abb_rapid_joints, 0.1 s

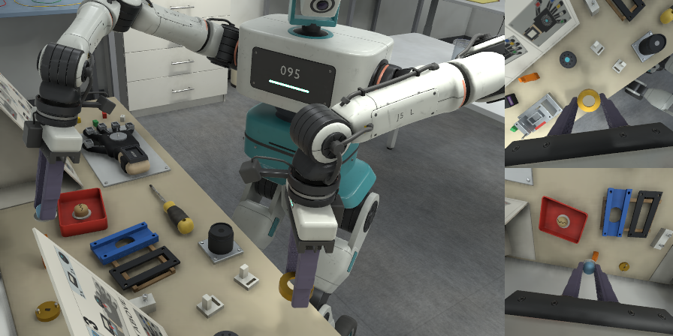R joints 116 21 -122 64 -71 74 -121, 639 -207 112, 24 -10 -97, 38 93 0, 27. L joints 126 32 -132 81 124 -77 161, 529 242 104, 0 0 -100, -80 -60 0, 53. Torso joints 244. Base. Camera 1018 432 616, -74 -43 -52, -54 84 7
T_ROB_R: MoveAbsJ [116.2,20.6,-122.2,63.8,-71.0,74.5,-121.3], vmax, fine, tool0;
T_ROB_R: g_MoveTo 27.0;
T_ROB_L: MoveAbsJ [126.4,31.9,-131.8,81.5,123.7,-77.2,161.0], vmax, fine, tool0;
T_ROB_L: g_MoveTo 53.3;
Set_torso [244.1];
Set_base [0.0,0.0,0.0];

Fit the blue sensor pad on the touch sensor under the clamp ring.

T_ROB_R: MoveAbsJ [118.9,20.0,-121.5,72.6,-71.3,74.4,-112.7], vmax, fine, tool0;
T_ROB_R: g_MoveTo 23.0;
T_ROB_L: MoveAbsJ [126.5,31.9,-131.8,81.5,123.6,-77.2,161.0], vmax, fine, tool0;
T_ROB_L: g_MoveTo 43.4;
Set_base [-0.2,0.1,0.0];
